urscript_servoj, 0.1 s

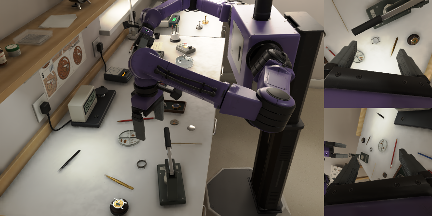R joints 96 52 88 110 103 38 24, 532 -15 1117, 30 81 -50, 40 -58 -71, 94. L joints 120 77 74 103 55 128 131, 459 402 1096, -1 0 -100, 50 86 -1, 94. Torso joints 776. Base. Camera 394 1117 1674, 3 -81 -58, -100 -1 -4
servoj([1.6814, 0.9004, 1.5311, 1.9265, 1.7935, 0.6697, 0.4229]) # right
rq_move(0) # right
servoj([2.1021, 1.3393, 1.2897, 1.8011, 0.9542, 2.2266, 2.2829]) # left
rq_move(0) # left
set_torso([0.776])
set_base([0.000, 0.000, 0.0000])

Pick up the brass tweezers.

servoj([1.6818, 0.9016, 1.5314, 1.9281, 1.7938, 0.6697, 0.4230]) # right
servoj([1.9971, 1.1900, 1.2755, 1.5282, 1.0214, 2.0700, 2.2417]) # left
set_base([0.000, 0.000, 0.0001])
